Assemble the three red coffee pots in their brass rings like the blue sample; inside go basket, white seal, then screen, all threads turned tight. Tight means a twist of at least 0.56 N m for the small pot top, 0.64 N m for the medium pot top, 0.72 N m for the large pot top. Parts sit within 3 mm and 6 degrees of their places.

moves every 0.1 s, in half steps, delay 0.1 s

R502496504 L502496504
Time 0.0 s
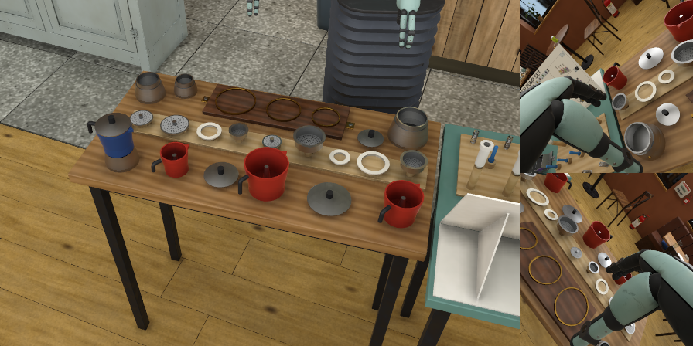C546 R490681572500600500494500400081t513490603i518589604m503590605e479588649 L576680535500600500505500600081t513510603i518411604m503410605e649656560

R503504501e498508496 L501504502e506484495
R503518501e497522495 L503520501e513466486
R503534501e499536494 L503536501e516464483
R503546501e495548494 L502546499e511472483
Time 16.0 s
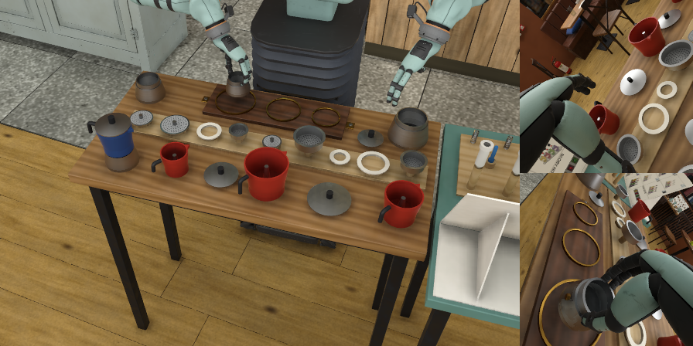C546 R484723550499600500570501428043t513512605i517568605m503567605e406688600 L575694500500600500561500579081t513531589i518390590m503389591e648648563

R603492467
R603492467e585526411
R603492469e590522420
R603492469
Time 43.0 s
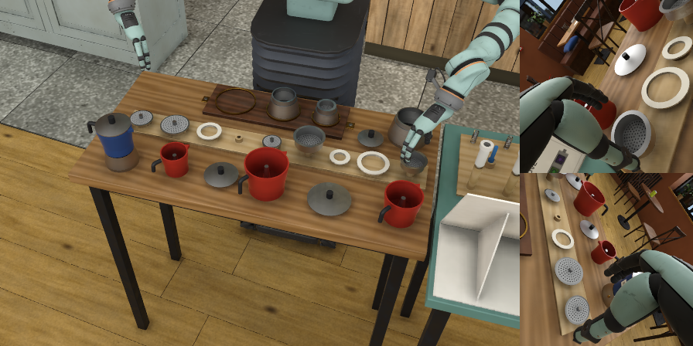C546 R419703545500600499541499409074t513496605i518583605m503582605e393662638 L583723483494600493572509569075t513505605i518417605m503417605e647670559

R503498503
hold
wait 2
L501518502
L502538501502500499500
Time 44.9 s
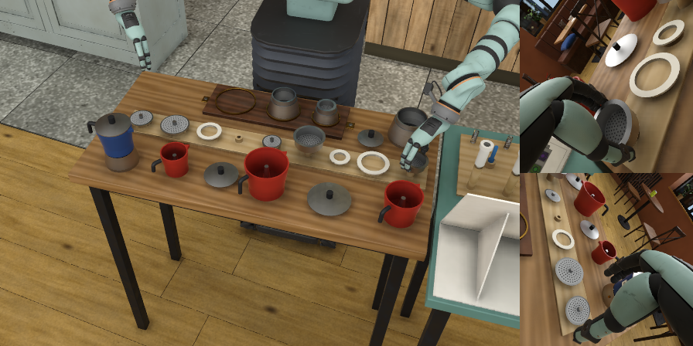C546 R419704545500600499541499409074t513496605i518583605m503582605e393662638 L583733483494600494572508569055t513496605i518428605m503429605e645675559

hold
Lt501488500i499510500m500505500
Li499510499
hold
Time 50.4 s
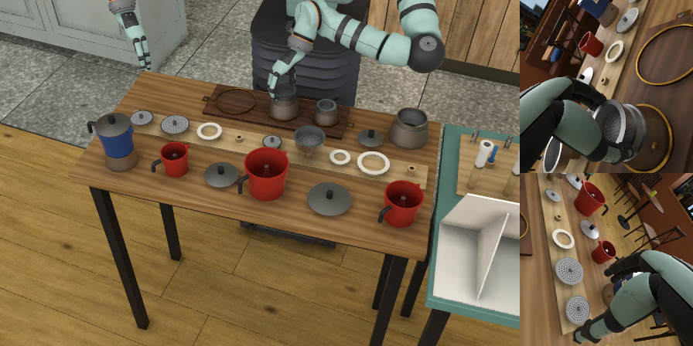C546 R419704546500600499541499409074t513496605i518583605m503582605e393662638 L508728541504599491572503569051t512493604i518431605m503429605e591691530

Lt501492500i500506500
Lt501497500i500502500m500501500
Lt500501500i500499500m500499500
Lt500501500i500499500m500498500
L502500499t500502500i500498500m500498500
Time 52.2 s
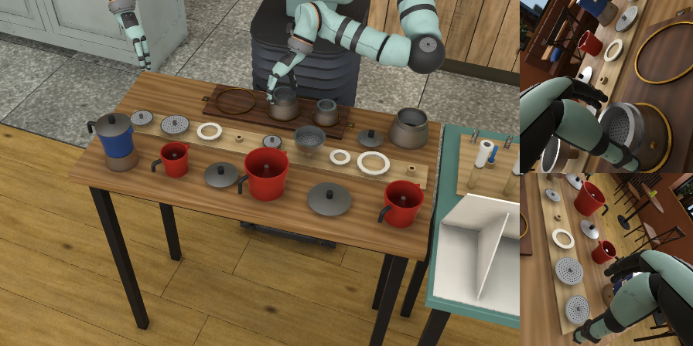C546 R419704545500600499541499409074t513496605i518583605m503582605e393662638 L508729541504599491572503569078t513506605i518415605m503415605e591692530

hold
L502484501
L504468499
L511458488
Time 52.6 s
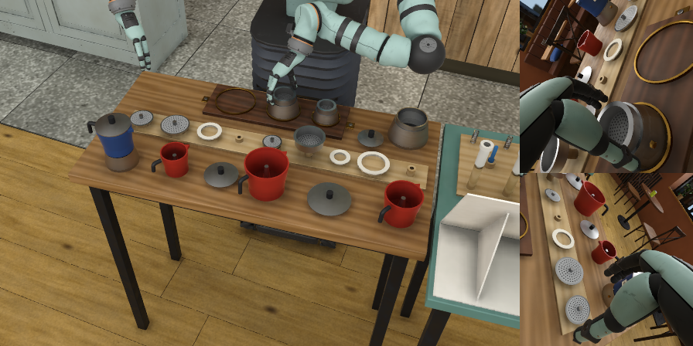C546 R419704545500600499541499409074t513496605i518583605m503582605e393662638 L508726541504600491572503569078t513506605i518415605m503415605e591690529

L522454475502500501500t500498500i500504500m500503500
L537464454t500496500i500506500m500505500
L550478434503500503500t500496500m500505500
L558490425503500503500t500497500i500505500m500505500
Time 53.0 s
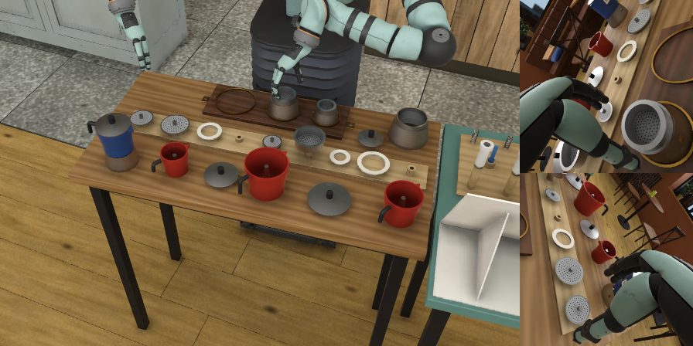C546 R419704545501600499541499409074t513496605i518583605m503582605e393662638 L514720533504600493572503569071t513503605i518420605m503419605e603683529

L561498422503500503500t500497500m500505500
L559502423t500497500
L559502423503498503500t500497500
L559506423i500503500
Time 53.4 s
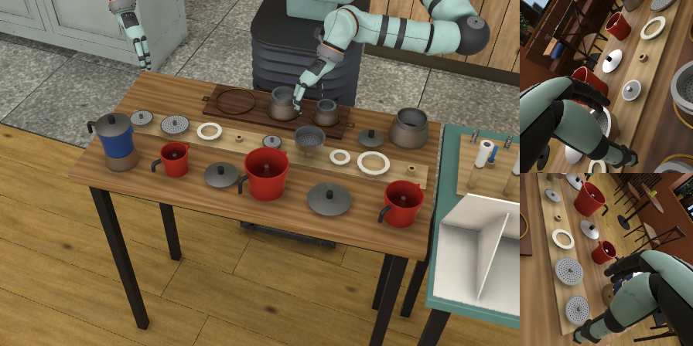C546 R419704545501600499541499409074t513496605i518583605m503582605e393662638 L528720513501600496572502569062t513499605i518424605m503424605e619678535

L558510425503500503500t500491500i500507500m500504500
L555518430t500501500i500501500m500501500
L547524439502500501500t500501499i500497500m500499500
L534536457502500501500i500496500
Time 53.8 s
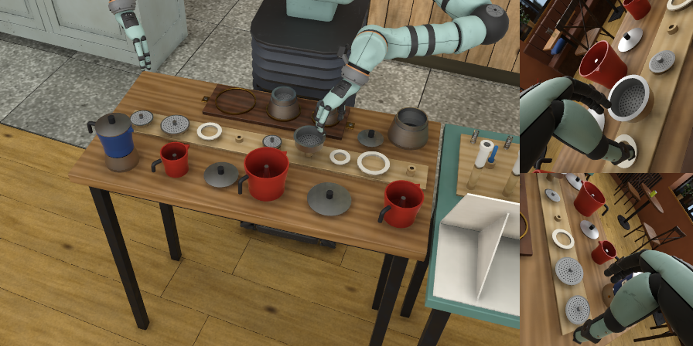C546 R419704545500600499541499409074t513496605i518583605m503582605e393662638 L539724498499600499572501569058t513496605i518426605m503426605e627676539

L520542476
L508528491
hold
hold
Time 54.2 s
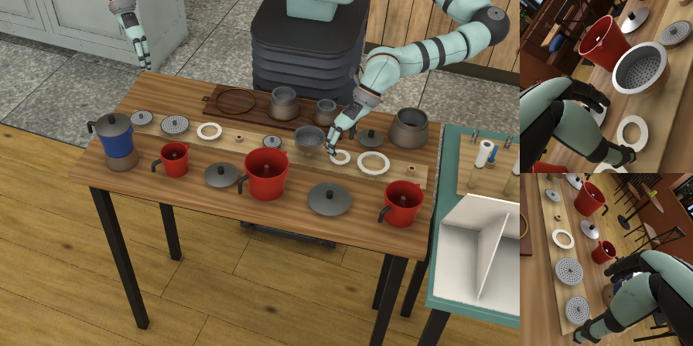C546 R419704545500600499541499409074t513496605i518583605m503582605e393662638 L542731494499600499572501569060t513497604i518425605m503424605e627679540

hold
L503518503
L503540503
L502542501
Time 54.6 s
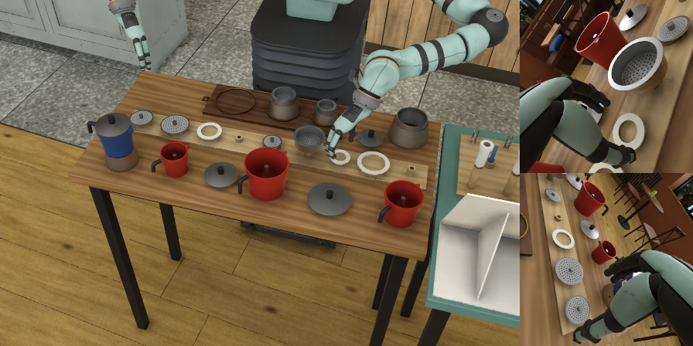C546 R419704545500600499541499409074t513496605i518583605m503582605e393662638 L542735495499600499572501569060t513497604i518425605m503424605e627682541

L502532501
L501516502
L501504504
hold
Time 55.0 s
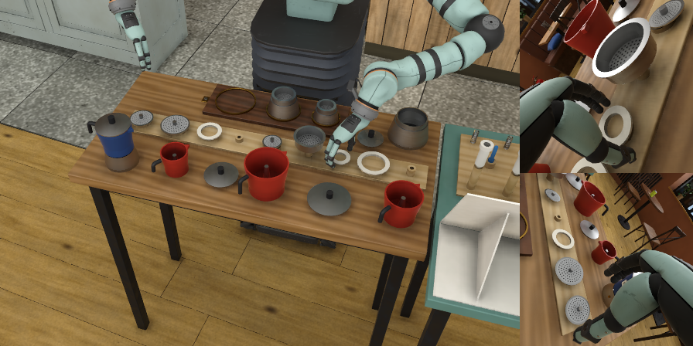C546 R419704545500600499541499409074t513496605i518583605m503582605e393662638 L542740495499600499572502569060t513497604i518425605m503424605e626685542

Lt500495500i500503500m500503500
Lt500493500i500509500m500508500
Lt500493500i500510500m500511500
Lt500494500i500505500m500505500
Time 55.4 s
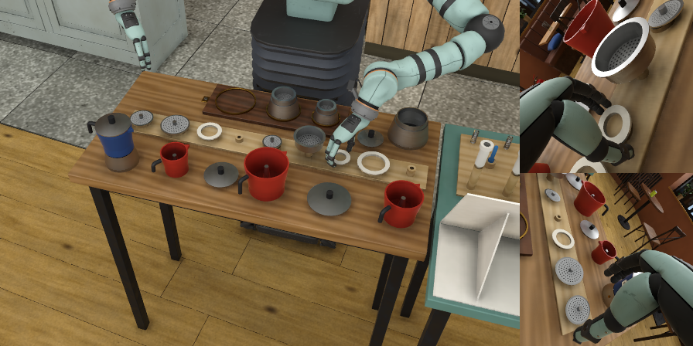C546 R419704545500600499541499409074t513496605i518583605m503582605e393662638 L542740495499600499572502569046t513492604i518433605m503433605e626685542

Lt500494500i500504500m500504500
Lt500495500i500502500m501500500
L501492502501500502500
L501472502501504502500
L501448504500510500500m500501499
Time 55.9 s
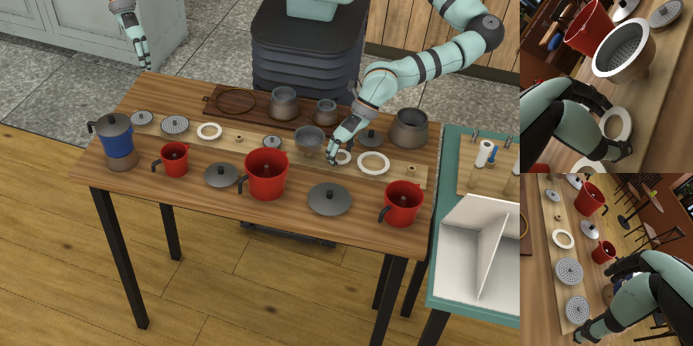C546 R419704545500600499541499409074t513496605i518583605m503582605e393662638 L542739495498600499572502569045t513490604i518433605m504432605e627683541

L499426511500522500500
L498414523500532500500
L494428552500536500500
L489454580500538500500
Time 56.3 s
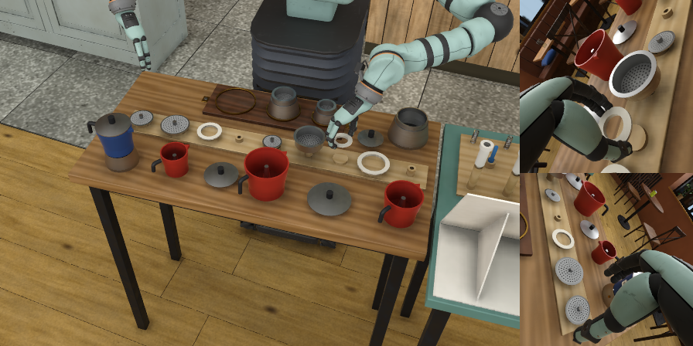C546 R419704545500600499541499409074t513496605i518583605m503582605e393662638 L541723498498600499584502555045t513490604i518433605m504432605e630673541

L486476596500538500500
L485492602502538499500
L486500604502538501500
L488506597502536501500
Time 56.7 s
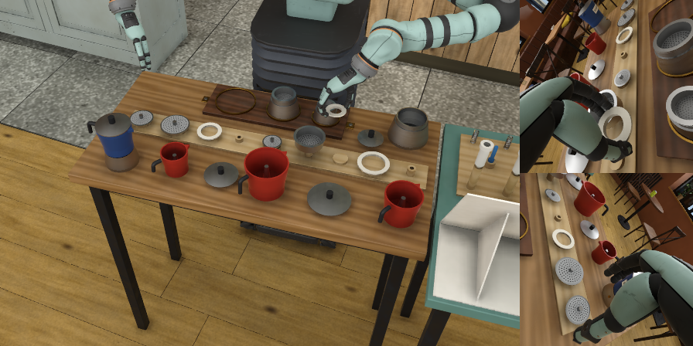C546 R419704545500600499541499409074t513496605i518583605m503582605e393662638 L538719519498600499596502529045t513490604i518433605m504432605e633671543

L490522574502530499500
L493538548502524499500
L497528526502514499500
hold
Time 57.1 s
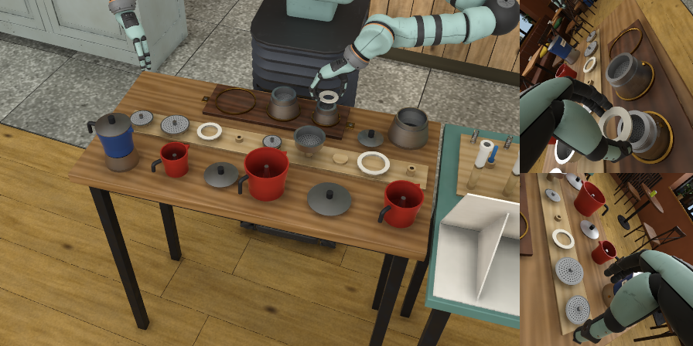C546 R419704545500600499541499409074t513496605i518583605m503582605e393662638 L536725533498600500600502508045t513490604i518433605m504432605e632675543

hold
hold
hold
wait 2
L502500501
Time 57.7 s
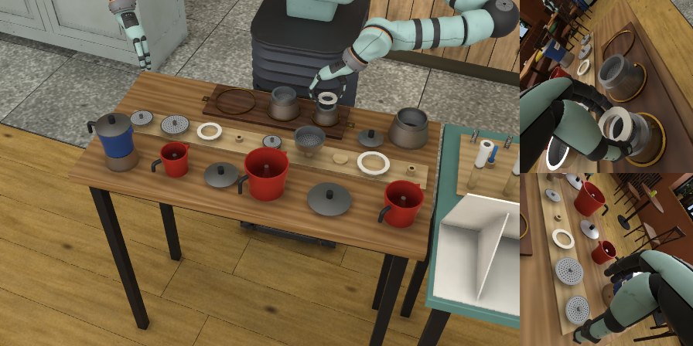C546 R419704545500600499541499409074t513496605i518583605m503582605e393662638 L536725533498600500600502508045t513490604i518433605m504432605e632675543

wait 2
L501496502
L501498502t501496500m499501500
L501506502506502500500
L498514501511500501500
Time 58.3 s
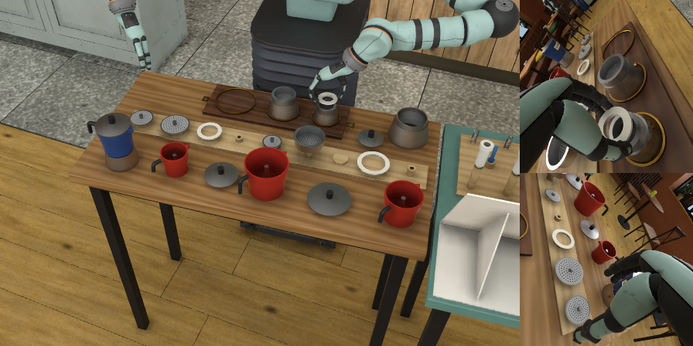C546 R419704545500600499541499409074t513496605i518583605m503582605e393662638 L536726533498600501600502508045t513490604i518433605m503432605e632676543

L498518501509500502500
L501518502
hold
L502500501
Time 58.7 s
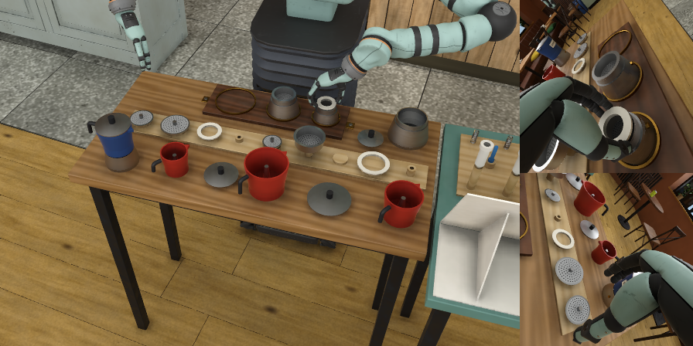C546 R419704545500600499541499409074t513496605i518583605m503582605e393662638 L536730533498600506600502507045t514490604i518433605m503432605e631678544

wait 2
Lt500497500
Lt500499500i500501500m500501500
Lt500501500i500499500m500499500
Lt500501500i500498500m500498500
Lt500502500i500498500m500497500
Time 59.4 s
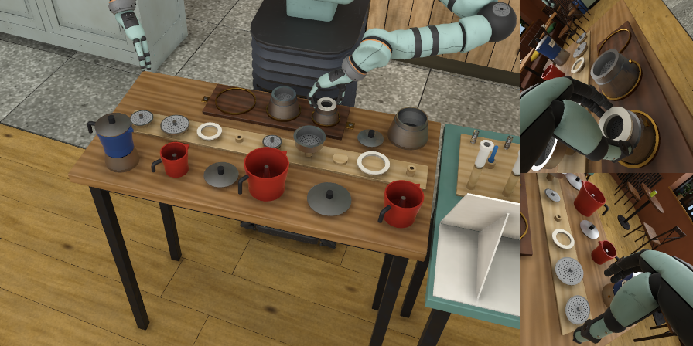C546 R419704545500600499541499409074t513496605i518583605m503582605e393662638 L536730533498600506600502507047t513491604i518432606m503432605e632678544

Lt500503500i500497500m500497500
Lt500506500i500494500m500494500
Lt500506500i500493500m500494500
hold
